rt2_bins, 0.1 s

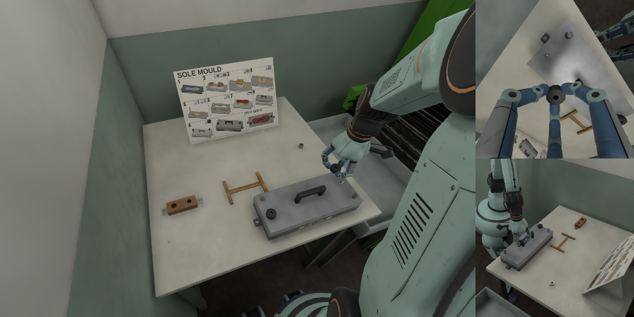R 334 -240 998, 6 -1 -100, -29 96 -3, 23, tips 0 -19 146, 18 10 146, -17 10 146. Base. Head -19 50. Camera 46 185 1526, 61 -21 -76, -32 -95 0

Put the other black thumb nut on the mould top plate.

0 127 121 123 128 129 138 240 128 128 128 128 128 128 128 128 128 128 128 128 128 128
